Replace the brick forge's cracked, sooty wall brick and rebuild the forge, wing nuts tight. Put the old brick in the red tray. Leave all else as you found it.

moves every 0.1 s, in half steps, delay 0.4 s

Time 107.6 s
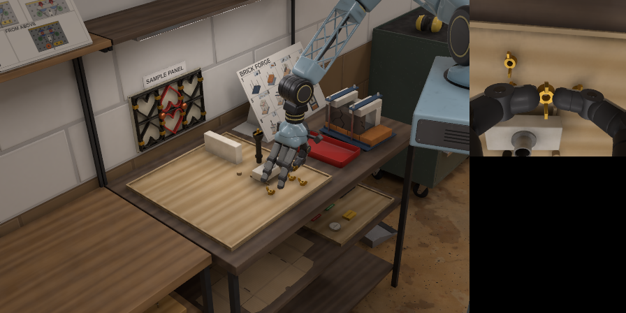C531 R529745624497600496432495427012t500480658i530600674m500515660r470610669e605595667

R499552498
R501538502e503532501
R500522500
R501508502
hold
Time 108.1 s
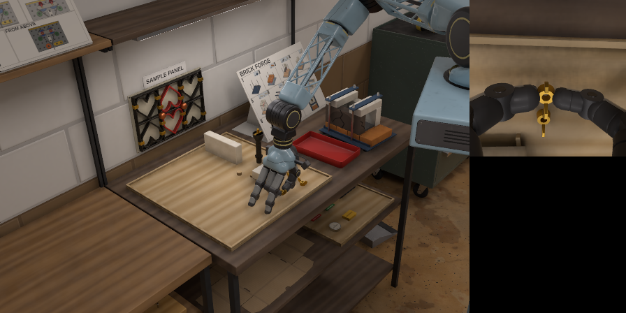C531 R522759616497600496430495429012t500480658i530600674m500515660r470610669e594608664

hold
hold
Rt500501499i500499501m500497498
Rt500501500i500499500m500499500r500501500
Rt500499500i500499500m500501500
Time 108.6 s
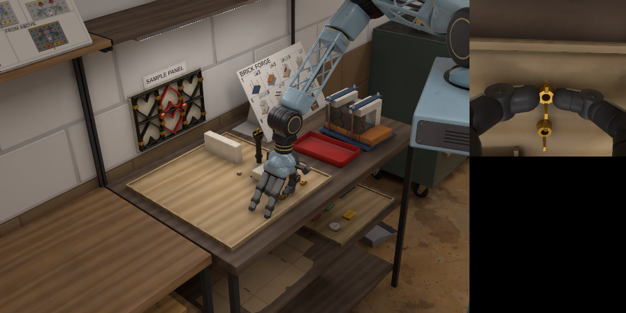C531 R522763616495600495431493428012t500480658i530602672m500515660r470610669e595612664

Rt500499500i500499500
Rt500498500m500501500
Rt500498500i500499501m500501500r500499501
Rt500494500i500500501m500505499r500499501
Rt500491499i500510495m500508499r500507495
